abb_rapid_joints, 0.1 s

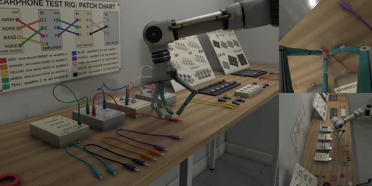R joints 105 65 -109 99 93 -91 7, 535 -466 -1, -21 -10 -97, 88 42 -23, 23, tips 0 -17 167, 15 9 167, -15 9 167. Torso joints 256. Base. Camera 67 282 318, 62 -75 -25, -77 -64 0
MoveAbsJ [105.3,65.0,-109.1,98.6,93.2,-91.1,7.5], vmax, fine, tool0;
g_MoveTo 22.6;
Set_thumb [0.0,-17.3,167.2];
Set_index [15.5,8.9,167.4];
Set_middle [-15.5,9.0,167.2];
Set_torso [256.5];
Set_base [0.0,0.0,0.0];

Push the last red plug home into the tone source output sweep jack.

MoveAbsJ [103.6,65.1,-109.4,99.0,92.4,-89.3,8.4], vmax, fine, tool0;
g_MoveTo 22.8;
Set_thumb [0.0,-17.3,167.3];
Set_index [15.7,9.1,167.5];
Set_middle [-15.6,9.2,167.3];
Set_base [-0.1,0.1,0.0];
